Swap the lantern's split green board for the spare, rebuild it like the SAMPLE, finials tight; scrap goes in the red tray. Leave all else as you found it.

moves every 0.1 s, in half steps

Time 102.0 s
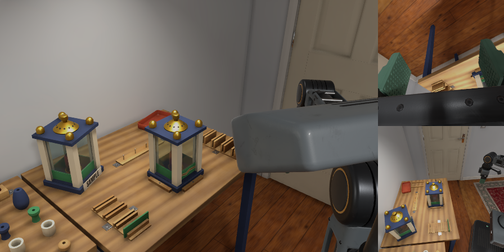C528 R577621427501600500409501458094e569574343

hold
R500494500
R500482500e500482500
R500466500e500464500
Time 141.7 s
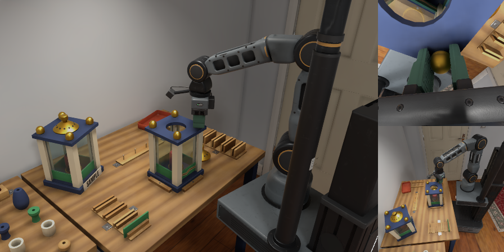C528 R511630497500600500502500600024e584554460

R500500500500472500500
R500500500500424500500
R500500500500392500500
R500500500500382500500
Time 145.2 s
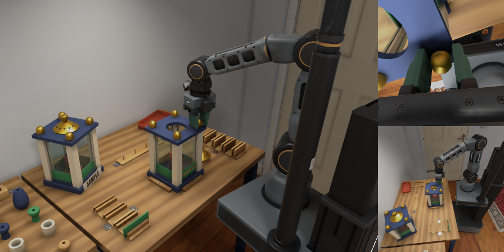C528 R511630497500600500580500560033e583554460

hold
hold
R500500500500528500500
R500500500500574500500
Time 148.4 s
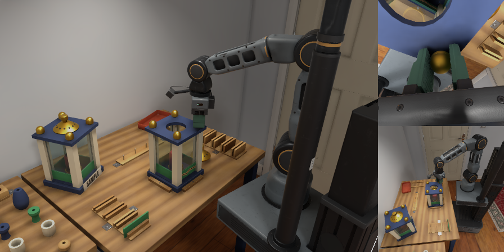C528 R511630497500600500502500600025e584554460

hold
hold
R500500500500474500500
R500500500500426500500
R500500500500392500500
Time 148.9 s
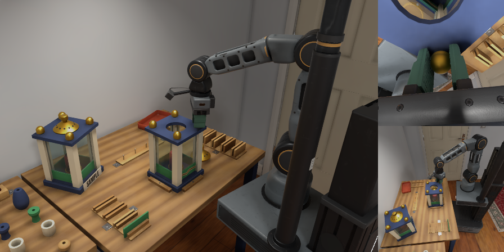C528 R511630497500600500477500597024e584554460

R500500500500380500500
R500500500502378501500
R500500500502378501500
R500500500502380501500
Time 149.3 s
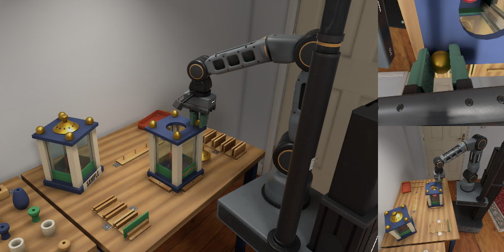C528 R511630497500600500410500544024e583554460

R500500500502378501500
R500500500501378503500
R500500500501378503500
R500500500501378503500
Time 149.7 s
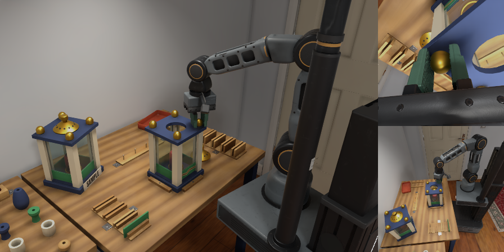C528 R511630497501600500410501457024e583554460

R500500500501378503500
R500500500501380503500
R500500500499380502500
R500500500499378502500
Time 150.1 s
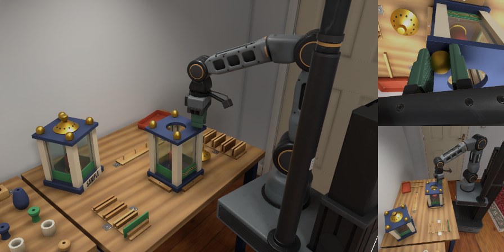C528 R511630497500600500477500403024e584554460

R500500500499378502500
R500500500500378500500
R500500500500378500500
R500500500500380500500
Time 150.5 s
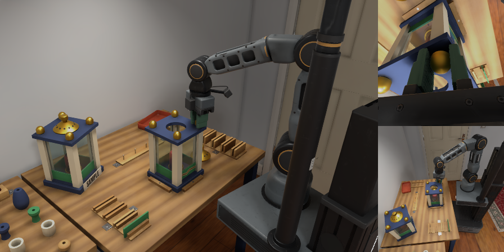C528 R511630497500600500562500421024e584554460

R500500500502380501500
R500500500502378501500
R500498500500378500500
R500498500500378500500
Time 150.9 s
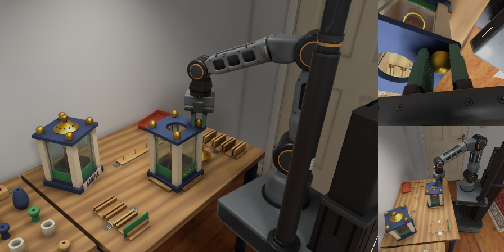C528 R511630496500600500600500499024e584554460

R500496500501378503500
R502496501501406503500
R502498501500454500500
hold
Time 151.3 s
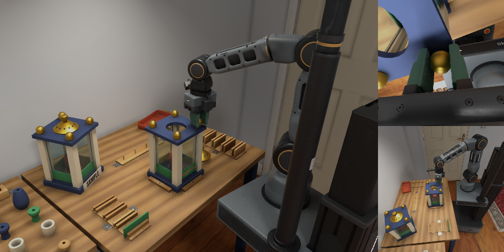C528 R511629497500600500580500560024e584554460

hold
R500476500500510500500
R502456504500526500500
R520450517500558500500
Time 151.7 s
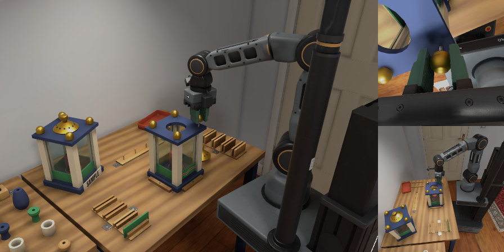C528 R512625497500600500585500553024e585554460

R539464532500588500500
R549504541498606499500
R551548543498610499500
R543576537499612497500
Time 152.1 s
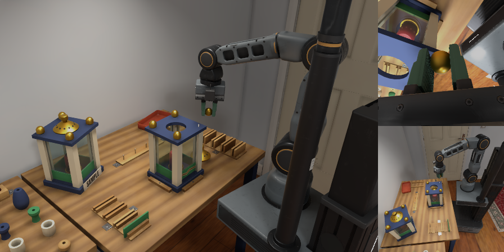C528 R521625505499600499599501483024e588555457

R537584531501614498500
R530590524501614498500
R523592520500614500500
R519594515500614500500
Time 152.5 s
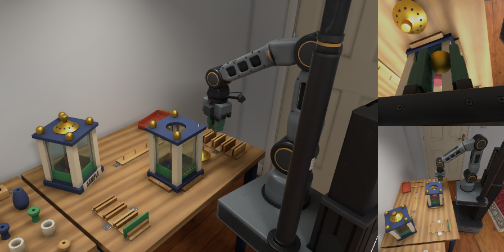C528 R528644510500600500553500415024e584554460

R514596511500614500500
R511596509500614500500
R508594505500612500500
R507590504500608500500
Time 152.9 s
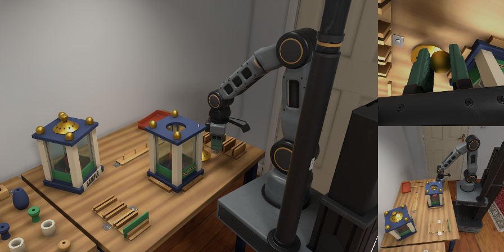C528 R530665512500600500473500404024e574556470

R505582503500596500500
R502568501500564500500
R500552500500530500500
R500534500500510500500
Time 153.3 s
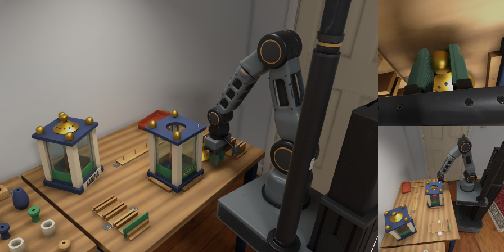C528 R530680512500600500431500428024e564559479

R500522500
R501510498
R501506498
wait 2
R501504498
R501502498498500499516
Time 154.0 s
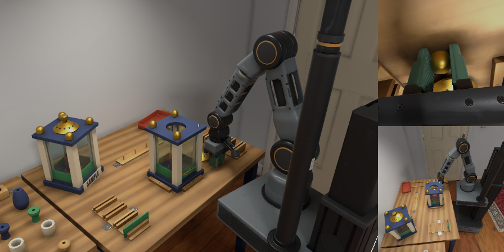C528 R530682513499600500430500429024e563560481

hold
hold
hold
hold
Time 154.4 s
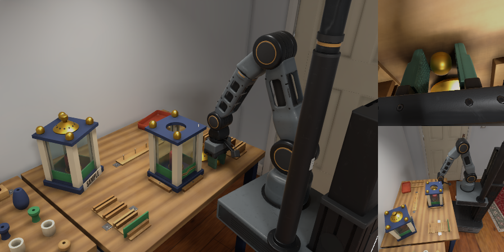C528 R531682512500600500430500429040e562560481

hold
R499494502
R499468502500504500500
R500438500500516500500
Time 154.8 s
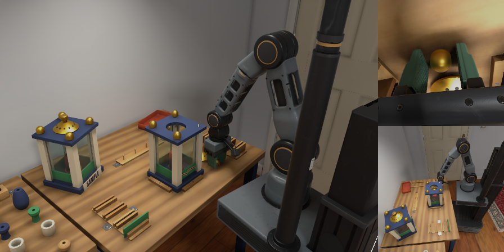C528 R530680513500600500429500430040e564559479

R496412500500548500500
R490396501500580500500
R483388501500596500500
R477386499498602499500
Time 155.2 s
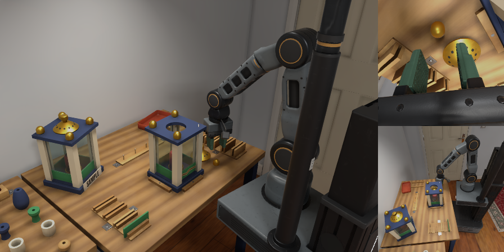C528 R529659513500600501404500472040e577555467

R466390502497604501500
R453394503497604501500
R440400504498604499500
R428406504498604499500
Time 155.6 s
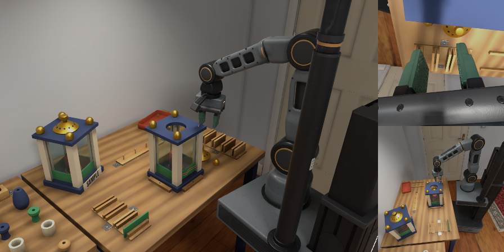C528 R519636513500600500411500546040e580554463

R415418502498604499500
R405432503498602499500
R399454506498598499500
R401474505499592502500
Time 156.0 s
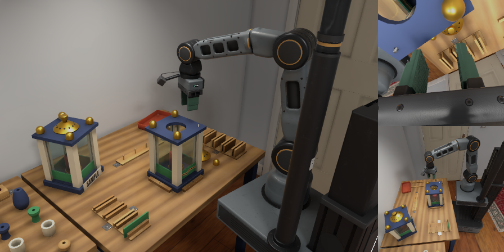C528 R501621514501600500466500594040e570556469

R424500503499574502500
R450518501500552500500
R476518501500528500500
R490508501
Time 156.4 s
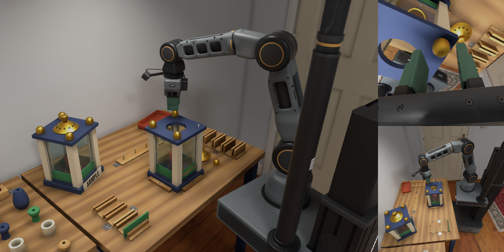C528 R489622514501600500506500600040e561559473

hold
hold
R507520500
R513538499
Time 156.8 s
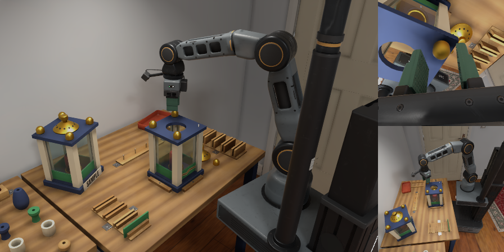C528 R489624514500600500507500600040e561559473

R510542499500502500500
R503532499500502500460
R500518500
R500506500
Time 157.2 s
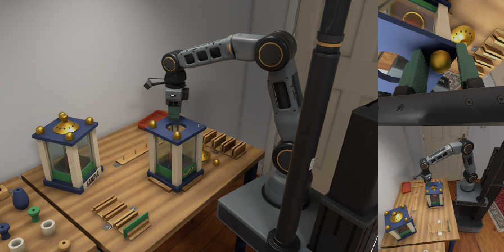C528 R490631514500600500508500600040e561559473

hold
hold
hold
hold
hold
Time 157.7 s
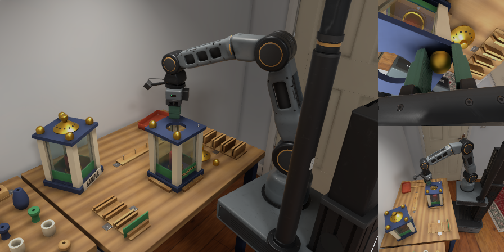C528 R490631514500600500507500600026e561559473

hold
hold
R502500501500492500500
R502500501502450501500
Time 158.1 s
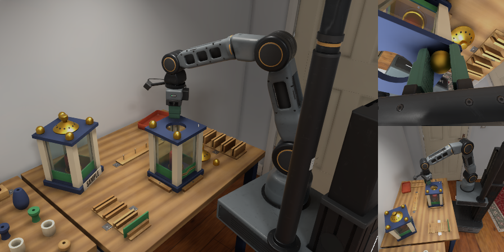C528 R490631514500600500501500600025e561559473

R502500501502404501500
R502500501502382501500
R502500501502378501500
R502500501502378501500
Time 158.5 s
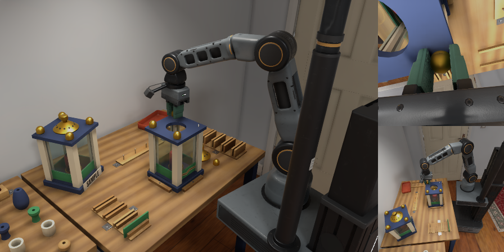C528 R490631514500600500426500567025e561559473

R502500501502378501500
R502500501502378501500
R502500501502378501500
R502500501502378501500
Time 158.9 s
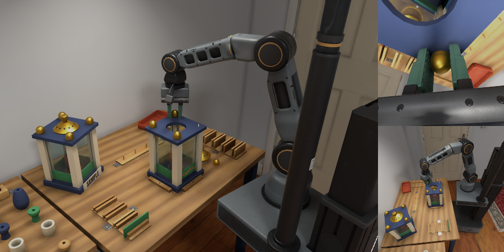C528 R490631514500600500401500484025e561559473

R500500500502378501500
R500500500502378501500
R502500501502378501500
R502500501502378501500
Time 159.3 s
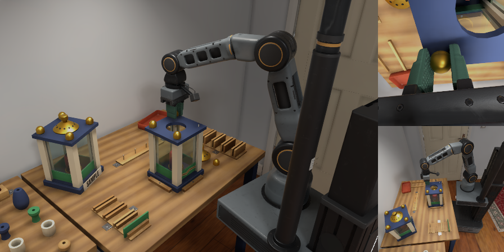C528 R490631514500600500451500413025e561559473

R502500501500378500500
R502500501500378500500
R502500501502378501500
R502500501502378501500
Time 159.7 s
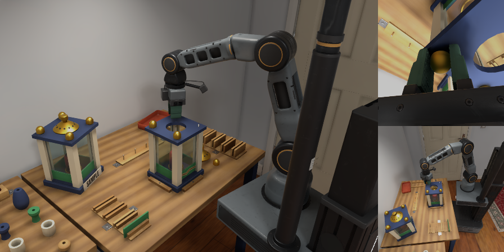C528 R490631514500600500538500407025e561559473

R502500501502378501500
R502500501502378501500
R502500501502380501500
R502500501502380501500
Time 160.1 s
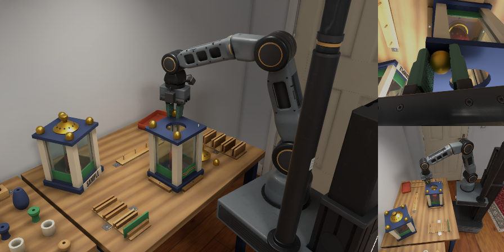C528 R490631514500600500596500471025e561559473

R502500501502378501500
R502500501502378501500
R501500503501386503500
R501500503501428503500
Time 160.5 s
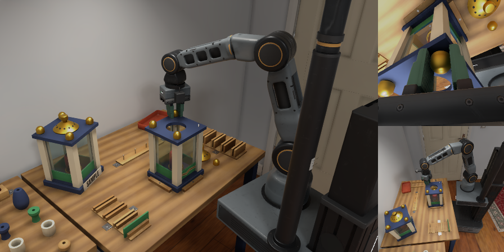C528 R490631514500600500586500552025e561559473

R501500503501474503500
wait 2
R500500500500500500510
R500500500500500500508
hold
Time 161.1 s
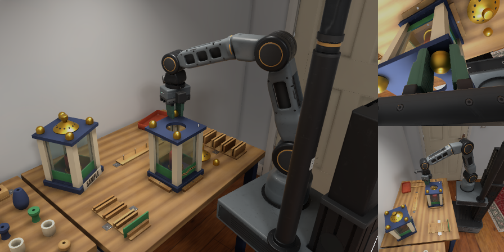C528 R490631514500600500583500556025e561559473

hold
hold
hold
R500500500500508500500
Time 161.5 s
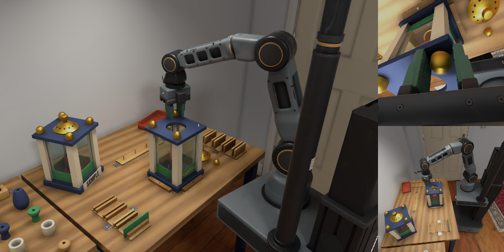C528 R490631514500600500583500555033e561559473

R500500500500550500500
R500500500500596500500
R500500500500618500500
R502500501498620499500
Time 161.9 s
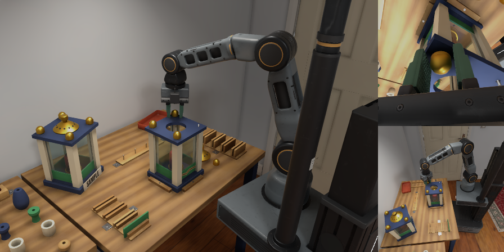C528 R490631514500600500600500490033e561559473

R500500500498620499500
R500500500500622500500
R500500500500622500500
R500498500498622499500
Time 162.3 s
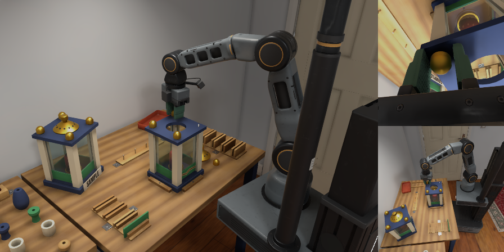C528 R490631514500600500555500416033e561559473

R500500500498620499500
R500500500500620500500
R500500500500622500500
R500500500498622499500
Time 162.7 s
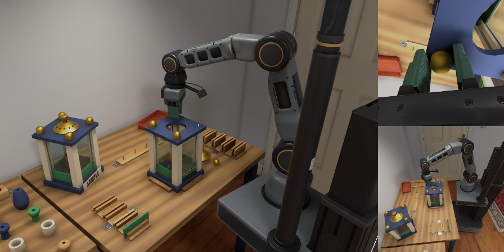C528 R490631514500600500469500405033e561559473

R500500500498622499500
R500500500500620500500
R500500500500620500500
R500500500498622499500
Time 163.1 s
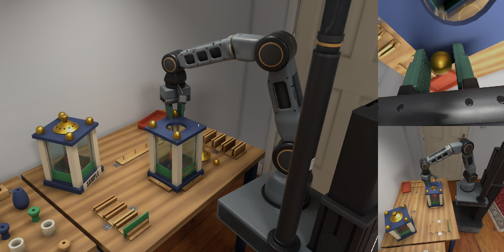C528 R490631514500600500406500465033e561559473

R502500501497622501500
R502500501500622500500
R500498500500620500500
R498500499500620500500
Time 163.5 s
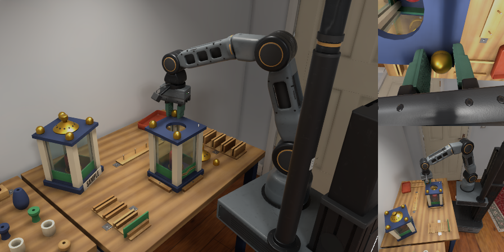C528 R490631514500600500414500551033e561559473

R500500500498622499500
R500500500498622499500
R499500502500622500500
R500500500500612500467
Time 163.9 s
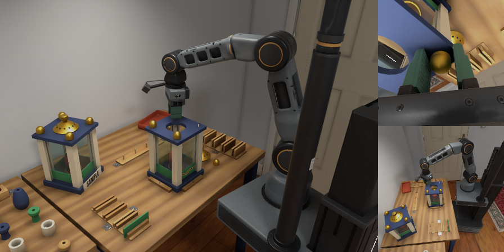C528 R490631514500600500486500599033e561559473

R500500500500570500500
R500500500500526500500
hold
hold
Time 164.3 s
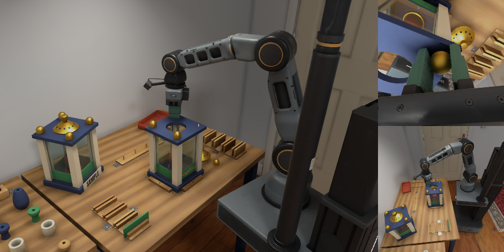C528 R490631514500600500507500600025e561559473

R502500501500500500500
R502500501500492500500
R502500501500450500500
R502498501500406500500
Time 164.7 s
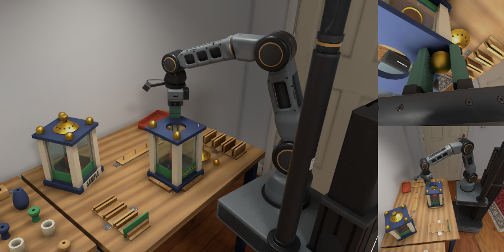C528 R490631514500600500483500599025e561559473

R502498501502384501500
R500500500502378501500
R500500500502376501500
R502498501502376501500
